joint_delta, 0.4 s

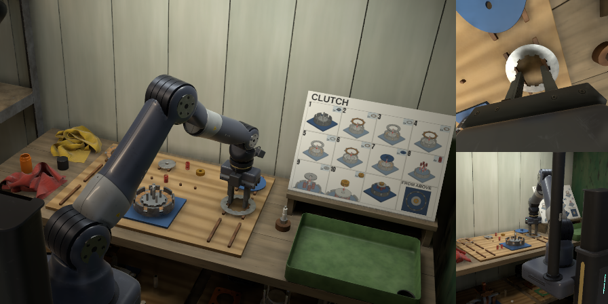R joints 25 53 67 0 60 -16, 562 -229 34, 1 0 -100, -15 -99 0, 37. Torso joints 448. Base. Camera -720 -532 938, 84 23 -49, 29 -95 6

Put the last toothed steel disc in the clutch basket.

R499501506498488502512 B500500500
